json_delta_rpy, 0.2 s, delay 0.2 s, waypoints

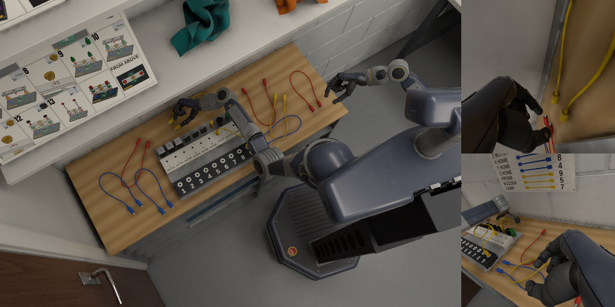R 382 -12 210, -36 68 -64, 88 47 0, 11, tips 15 28 124, 15 65 126, 6 43 74, -10 40 66, -21 39 60. L 529 545 54, -38 71 -60, -88 -47 1, 11, tips 15 -28 125, 15 -65 126, 6 -43 74, -10 -41 66, -21 -39 60. Base. Camera -116 538 1444, 31 -10 -95, -30 -96 1

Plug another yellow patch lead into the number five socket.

{"right": {"position": {"x": 0.0, "y": 0.1, "z": -0.1}, "rotation": {"roll": 0.0, "pitch": -0.3, "yaw": 0.1}, "grip": 0.11, "thumb": {"thumb_x": 0.1, "thumb_y": 0.1, "thumb_z": 0.0}, "index": {"index_x": -0.6, "index_y": 0.2, "index_z": 0.0}, "middle": {"middle_x": 0.2, "middle_y": 0.0, "middle_z": 0.0}, "ring": {"ring_x": -0.4, "ring_y": 0.1, "ring_z": 0.1}, "little": {"little_x": 0.2, "little_y": 0.0, "little_z": 0.1}}, "left": {"position": {"x": -0.1, "y": -0.2, "z": -7.9}, "rotation": {"roll": 0.1, "pitch": 0.0, "yaw": -0.2}, "thumb": {"thumb_x": 0.1, "thumb_y": 0.0, "thumb_z": 0.0}, "index": {"index_x": -0.2, "index_y": -0.3, "index_z": 0.0}, "middle": {"middle_x": -0.2, "middle_y": -0.1, "middle_z": -0.6}, "ring": {"ring_x": 0.0, "ring_y": -0.1, "ring_z": 0.0}, "little": {"little_x": -0.2, "little_y": -0.4, "little_z": -0.4}}, "base": {"forward": 0.0, "left": -0.2, "turn_left": 0.0}}
